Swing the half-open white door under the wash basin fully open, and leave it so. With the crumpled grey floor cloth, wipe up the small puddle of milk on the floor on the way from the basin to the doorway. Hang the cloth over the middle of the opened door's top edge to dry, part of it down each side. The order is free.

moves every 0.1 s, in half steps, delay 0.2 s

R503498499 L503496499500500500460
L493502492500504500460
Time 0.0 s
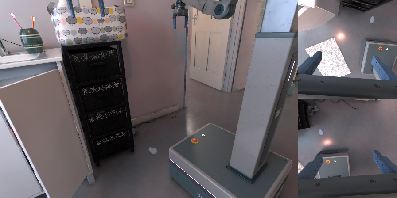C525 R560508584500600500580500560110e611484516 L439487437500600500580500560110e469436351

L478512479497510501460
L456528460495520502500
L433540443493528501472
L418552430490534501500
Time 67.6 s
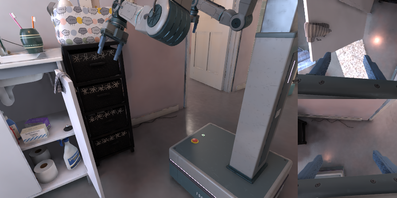C525 R578518594485597521580500560110e639501517 L452528435461587469569550553070e514498372

hold
hold
hold
hold
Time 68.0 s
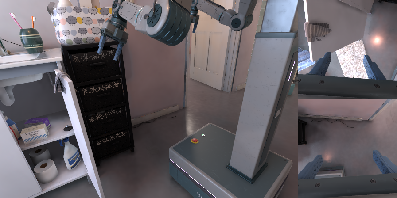C525 R578518594485597521580500560110e639501517 L452528435461587469569550553070e514498372

done
